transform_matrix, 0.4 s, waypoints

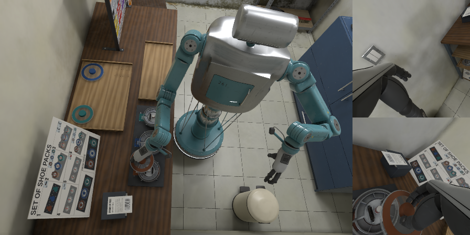R 543 -319 102, 0 -1 -100, 67 -74 1, 33, tips 15 24 125, 24 71 126, 6 72 125. L 445 251 270, 0 0 -100, -100 0 0, 96, tips 15 12 123, 21 -106 124, 4 -106 125. Base. Camera 766 -179 1176, -43 -3 -90, -27 96 9
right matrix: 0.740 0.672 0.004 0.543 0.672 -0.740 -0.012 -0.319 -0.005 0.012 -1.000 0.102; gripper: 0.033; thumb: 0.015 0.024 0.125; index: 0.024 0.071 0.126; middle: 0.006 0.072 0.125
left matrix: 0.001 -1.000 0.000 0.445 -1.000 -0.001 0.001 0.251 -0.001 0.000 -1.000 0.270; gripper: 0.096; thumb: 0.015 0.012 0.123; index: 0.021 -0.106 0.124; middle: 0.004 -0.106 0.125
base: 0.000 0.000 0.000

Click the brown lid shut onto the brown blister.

right matrix: 0.713 0.701 0.012 0.573 0.701 -0.713 -0.014 -0.276 -0.002 0.018 -1.000 0.097; gripper: 0.018; thumb: 0.017 0.045 0.120; index: 0.022 0.060 0.123; middle: 0.006 0.062 0.122
left matrix: 0.000 -1.000 0.000 0.445 -1.000 0.000 0.000 0.251 0.000 0.000 -1.000 0.270
